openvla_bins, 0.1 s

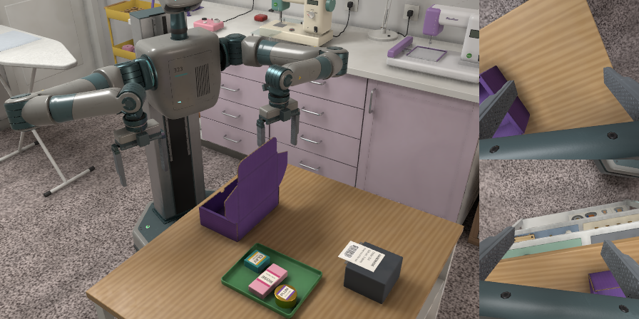R -294 45 1506, 3 84 54, 82 -33 46, 128. L 133 -42 1677, 3 84 54, 82 -33 47, 128. Base. Camera 993, -3 -84 -53

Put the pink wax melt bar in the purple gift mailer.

128 128 128 128 128 128 255 128 128 128 128 128 128 255 133 104 136
